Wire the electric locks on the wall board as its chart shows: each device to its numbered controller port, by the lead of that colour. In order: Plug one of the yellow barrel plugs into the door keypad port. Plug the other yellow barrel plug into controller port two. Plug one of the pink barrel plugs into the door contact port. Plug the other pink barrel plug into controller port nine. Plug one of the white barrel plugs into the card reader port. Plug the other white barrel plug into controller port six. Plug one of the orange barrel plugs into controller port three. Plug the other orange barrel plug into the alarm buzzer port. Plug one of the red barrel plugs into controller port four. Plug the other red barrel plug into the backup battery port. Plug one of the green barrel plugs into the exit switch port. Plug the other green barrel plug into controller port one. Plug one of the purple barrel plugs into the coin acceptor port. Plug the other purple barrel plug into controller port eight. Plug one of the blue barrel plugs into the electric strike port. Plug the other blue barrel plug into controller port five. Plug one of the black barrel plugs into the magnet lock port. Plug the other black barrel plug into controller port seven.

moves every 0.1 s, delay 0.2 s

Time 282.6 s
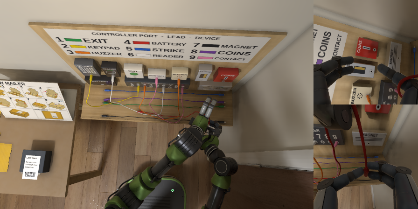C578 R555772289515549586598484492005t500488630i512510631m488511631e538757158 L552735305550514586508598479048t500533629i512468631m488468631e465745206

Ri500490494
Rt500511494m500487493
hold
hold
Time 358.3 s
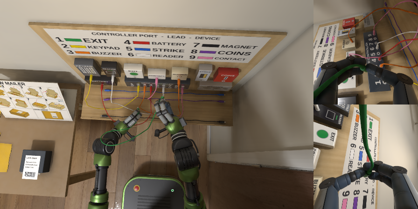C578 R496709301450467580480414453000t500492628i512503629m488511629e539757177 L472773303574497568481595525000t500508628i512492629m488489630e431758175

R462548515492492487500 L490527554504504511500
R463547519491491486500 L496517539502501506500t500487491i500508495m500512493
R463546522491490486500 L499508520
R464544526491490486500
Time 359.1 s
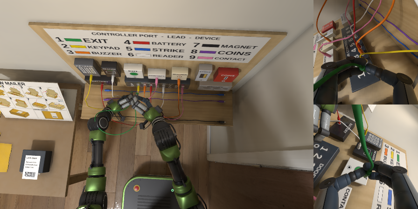C578 R468745315429502570462415464000t500492628i512503629m488511629e531753195 L463786326579508561462584538000t500507626i512493628m488488631e430754200

R500509520
hold
hold
hold
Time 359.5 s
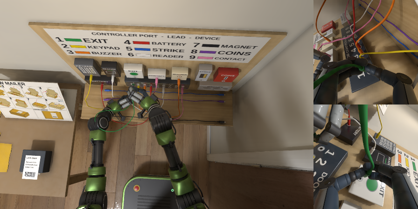C578 R465752326427507568459416464000t500492628i512503629m488511629e529750202 L463786326579508561462584538000t500506626i512495627m488488631e430754200

hold
hold
hold
R502500499 L502500500
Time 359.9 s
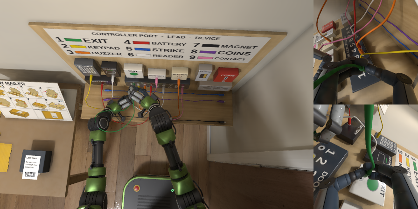C578 R466752326427507568459416464000t500492628i512503629m488511629e529750202 L464786326579508561462584538000t500506626i512495627m488488631e430754200

R503499499
hold
hold
hold
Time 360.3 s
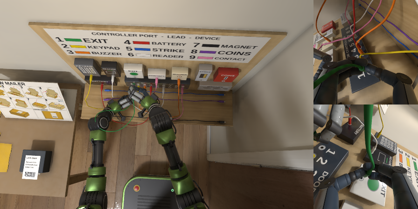C578 R466752326427507568459416464000t500492628i512503629m488511629e529750202 L464786326579508561462584538000t500506626i512495627m488488631e430754200

R501499504499499500500 L501499504501499499500
R501499508498499500500 L501499508503498499500
R502499512498499500500 L501499512504497498500
R502499512498499500500 L501500512504497498500
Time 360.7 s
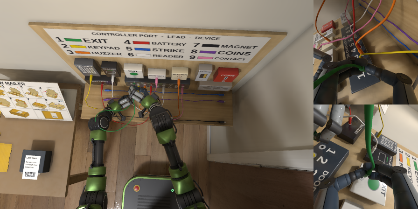C578 R466752328427508567459416465000t500492628i512503629m488511629e529750204 L464786328579506562463584539000t500506626i512495627m488488631e430754201

R502499510498499499500 L501500510
R502498507 L501499508
R501499504 L501499506
R501499504 L501499505
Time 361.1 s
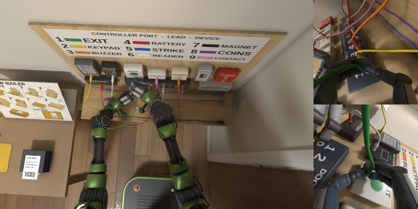C578 R467752331426509566459415466000t500492628i512503629m488511629e528748207 L464786331577503564463584541000t500506626i512495627m488487631e430753203

R501500504 L501500504
R501501505 L501500505
R502501506 L501501506
R502501507 L500501506
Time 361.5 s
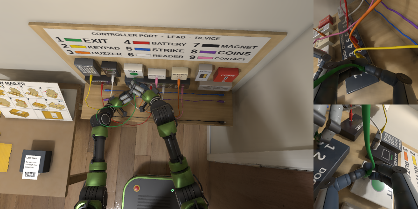C578 R467752333426510566459415466000t500492628i512503629m488511629e528747209 L464787333577503564463583541000t500506626i512495627m488487631e430752206

R502501508t500509496i500499500m500482487 L500501507
R502501509 L500501508
R502501510 L501501509
R502501509 L501501509
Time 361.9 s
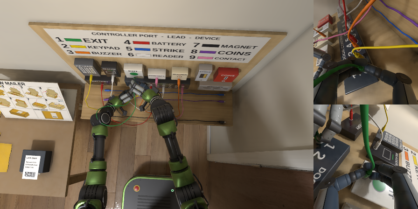C578 R467752334426510566459415466000t500492628i512504629m488512629e528747210 L464787334577503564463583541000t500505626i512495627m488486631e430751207

R501501507 L500500507500500500500t500491494i500506498
R500501507t500507497i500497499m500482488
R501502507 L500501506
R502502507 L500502506
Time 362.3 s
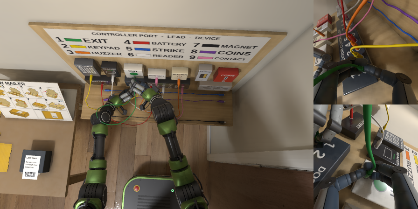C578 R467752335426510566459415466000t500493628i512504630m488513629e527746211 L464787335577503564463583541000t500505625i512495627m488486631e430751209

R503501507 L501501506
R503500507 L502501505
R502500507 L502500505
R501499507 L501499505
R501500507
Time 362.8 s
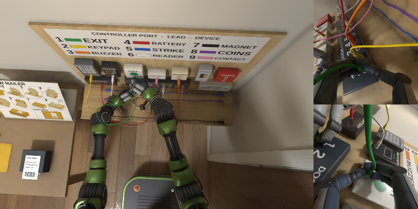C578 R467752335426510566459416466000t500494627i512504630m488513628e527746212 L464787335577502564463583541000t500505625i512495628m488486630e430751209

R501501507t500510492i500494495m500486496 L500500506
hold
hold
Rt500509494i500495496m500484494
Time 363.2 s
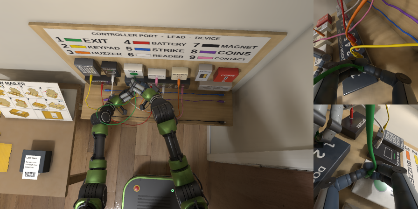C578 R467752335426510566459415466000t500494626i512503629m488514629e527746211 L464787335577503564463583541000t500505625i512495628m488486630e430751209

hold
hold
R501500504t500504497i500498498m500491497 L501500504t500494496i500503497m500514494
R501500502t500500499i500499500m500499500 L501499502t500505501i500494501m500504498
R500500502t500499500i500501500m500501500 Lt500517504i500484503m500493500
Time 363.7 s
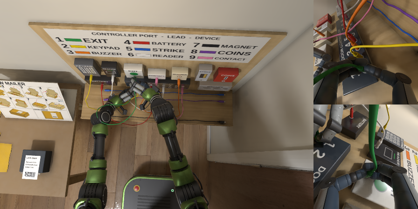C578 R467752335426510567459416466000t500494626i512503628m488514629e527746211 L464787335577503564463583541000t500505625i512495628m488486630e430751209

Rt500498500i500503500m500502500 L501499501t500519504i500484503m500489500
R500499500t500496500i500504500m500502500 Lt500517503i500481502m500489500
R501498498t500490501i500513500m500506500 L500498499t500514504i500489501
Rt500484503i500519501m500514500 L500498498i500495500m500498500
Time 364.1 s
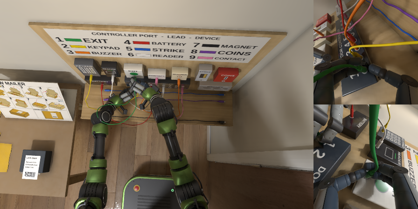C578 R467753336426510567459415467002t500492626i512505629m488517630e527746211 L464787336577503564463584541019t500516626i512482630m488478630e430751209

R502498496t500493503i500515502m500506501 L500499496t500505500i500496500m500497500
R504498493t500490502i500515501m500509500 L496498493502500498500t500506500i500494500m500494501
R508498490t500487501i500512501m500510506 L492498491504500496500
R510498489m500507503 L489498489505500495500m500496500
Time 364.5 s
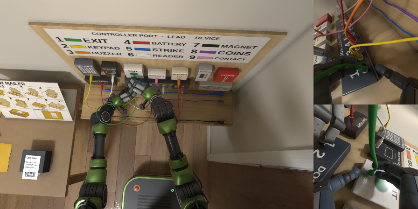C578 R467752335426510566459415467027t500480629i512522630m488526630e527746211 L464787336577503564463583541039t500529630i512473631m488473630e430751208

R512498488i500504500m500502499 L487498488505500494500
R512498486 L488497486506500492500
R511496482 L489494485508500491500
R509495473 L492492482509500489500
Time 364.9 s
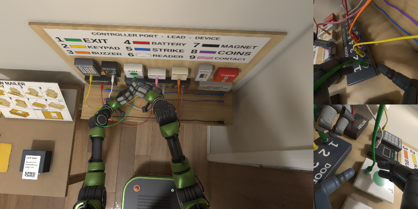C578 R471752331426510566459415467048t500467629i512532630m488532632e530749207 L460786332577493564469583546048t500533630i512468631m488468631e429753204

R506493466 L494490480510500488500
R504492460 L495489479511500487500
R503491458 L495489478511500488500
R503492458 L495489475509500490500
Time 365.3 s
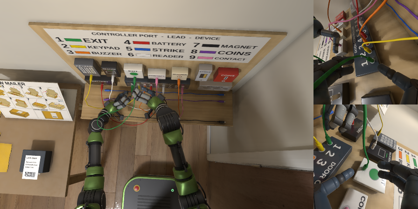C578 R473750323426510566459415467048t500467629i512532630m488532631e531751201 L458783327575478562479581554048t500533630i512468631m488468630e428754201

R503492458 L496489472506500493500
R503492458 L496489469504500495500
R503492460 L497490467
R503494471 L497490466502500498500
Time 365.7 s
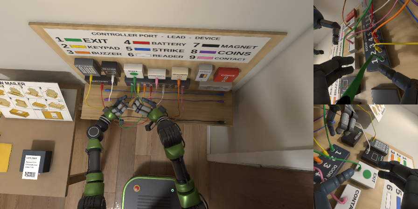C578 R474748309426510566458415467048t500467629i512532630m488532631e534755190 L456780318572465560487578561048t500533630i512468631m488468630e428755195

L497490466502500498500
L497490466
L497491468502500498500
L498493477
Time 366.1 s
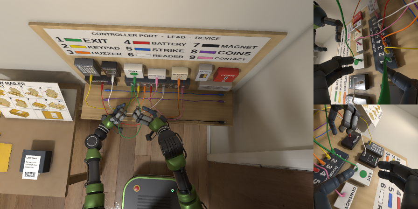C578 R475746300426510566459415467048t500467629i512532630m488532631e536757182 L455776307571462559489577563048t500533630i512468631m488468630e430757183

hold
hold
hold
hold
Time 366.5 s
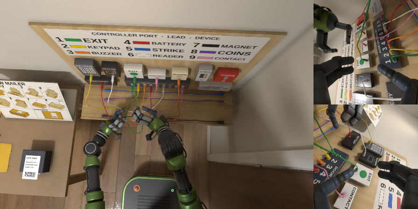C578 R475746300426510566459415466048t500467629i512532630m488532631e537757182 L454775300571460559490576564048t500533630i512468631m488468630e431758175

hold
hold
hold
hold
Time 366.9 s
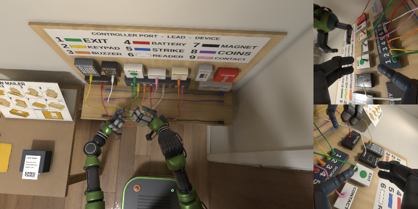C578 R475746301426510566459415467048t500467629i512532630m488532631e537757182 L454775300571460559490576564048t500533630i512468631m488468630e431758175

hold
hold
hold
hold
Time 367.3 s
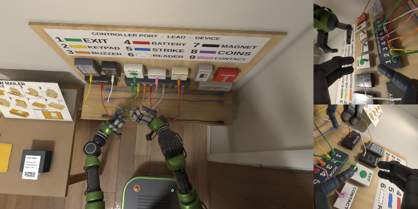C578 R475746300426510566459415467048t500467629i512532630m488532631e537757182 L454775300571460559490576564048t500533630i512468631m488468630e431758175

hold
hold
hold
hold
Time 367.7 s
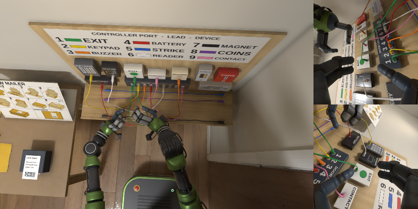C578 R475746300426510566459415467048t500467629i512532630m488532631e537757182 L454775300571460559490576564048t500533630i512468631m488468630e431758175

hold
hold
hold
R507502483495510510500t500497504i500503504m500502503
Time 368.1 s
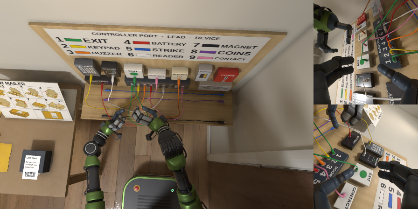C578 R475746300426510566459415467048t500467629i512532630m488532631e537757182 L454775300571460559490576564048t500533630i512468631m488468630e431758175

R513505466490520520500t500492511i500507511m500507510
R518507453486528527500
R521507450486531529500i500504506m500504506
R524507455487532530500m500501502
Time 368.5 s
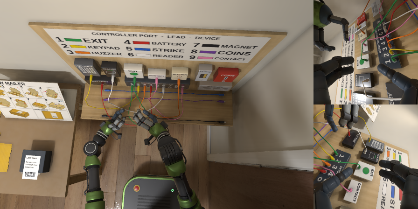C578 R478747293437505578470407481061t500460638i512539640m488539639e540758171 L454775300571460559490576564048t500533630i512468631m488468630e431758175

R528507463487532530500
R531506472488532530500
R534506478488533529500 L501499497499501499500
R537506483489534529500 L507490483496504495500
